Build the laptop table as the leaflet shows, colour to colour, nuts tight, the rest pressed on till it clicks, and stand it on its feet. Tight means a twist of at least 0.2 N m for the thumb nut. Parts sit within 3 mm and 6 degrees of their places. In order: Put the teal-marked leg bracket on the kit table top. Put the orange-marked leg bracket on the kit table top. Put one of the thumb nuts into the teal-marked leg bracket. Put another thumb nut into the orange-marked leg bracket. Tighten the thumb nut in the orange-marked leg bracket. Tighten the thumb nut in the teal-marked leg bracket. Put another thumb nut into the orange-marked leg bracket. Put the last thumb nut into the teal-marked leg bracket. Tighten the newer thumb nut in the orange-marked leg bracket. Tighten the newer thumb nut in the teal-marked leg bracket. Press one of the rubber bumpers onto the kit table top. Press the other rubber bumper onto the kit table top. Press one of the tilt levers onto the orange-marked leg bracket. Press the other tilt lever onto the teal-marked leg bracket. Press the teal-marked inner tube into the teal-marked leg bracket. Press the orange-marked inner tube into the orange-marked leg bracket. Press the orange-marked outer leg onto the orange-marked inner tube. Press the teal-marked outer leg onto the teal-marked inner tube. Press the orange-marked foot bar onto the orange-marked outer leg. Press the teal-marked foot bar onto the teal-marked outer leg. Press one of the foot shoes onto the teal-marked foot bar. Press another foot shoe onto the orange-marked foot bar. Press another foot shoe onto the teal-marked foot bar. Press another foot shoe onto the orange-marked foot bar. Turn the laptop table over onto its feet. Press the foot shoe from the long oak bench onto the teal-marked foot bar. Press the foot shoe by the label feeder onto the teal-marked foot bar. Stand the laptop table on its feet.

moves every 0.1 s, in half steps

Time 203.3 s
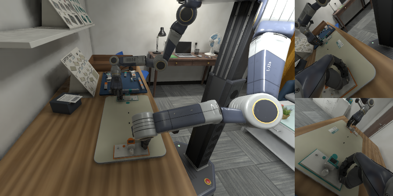C530 R460618444500600500520500402016t514529624i524559625m506563625r490540563l479539557e528563469 L504618347500600500507500400016t517468623i524439625m506436625r491460560l479460554e575551322

R502500501500564500500t503521493i497489496m500487495r500500497l500500498 L500498500500544500500t499482494i498510497m500510496l500499498
R502498501502562501500t503516495i498492497m499490496r500500497l500500498 L500498500500544500500t498484495i498509497m500509497
R501498503502542501500t503517495i498491497m500489496l500500498 L500498500500530500500t498482494i498510497m500510496r499499499l500499499
Rt504520494i498490496m499488495r500501498l500501498 L502498501t498480492i498511496m500512495
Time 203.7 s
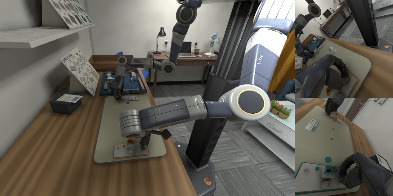C530 R460618444500600500472500404016t513530624i524559625m506563626r490540559l479540553e540567465 L503618347500600500473500404016t518468624i524439625m506436625r490459557l478459552e565547322

Rt504522493i497489496m499486494r500501498l500501498 Lt498478492i498512496r499499499
Rt505523492m499485493 Lr500499499
R501498503499500502500r499501499l500501499 Lr500498499
Ri498488495
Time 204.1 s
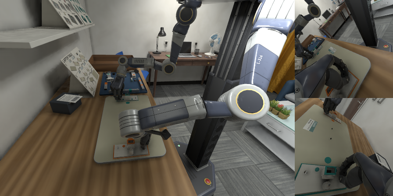C530 R460618444500600500471500404016t514530624i523559625m506563626r490541557l478541551e540567465 L503618347500600500473500404015t518468624i525440625m506436625r490458556l478458551e565547322

hold
Rr500502499
Lt497479492i497510496
L502496501
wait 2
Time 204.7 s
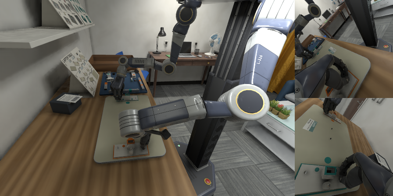C530 R460618444500600500470500404015t514530624i524559625m506563625r490543556l478542551e540567465 L503618347500600500473500404015t517468624i524440625m505436625r490457556l478458551e565547322

R501498503500520500500 L501496503500518500500
R501498503500542500500i498490496 L499496502500534500500
R501498503502548501500 L499496502500538500500
R502498501502548501500 L502496501499538502500t496479492
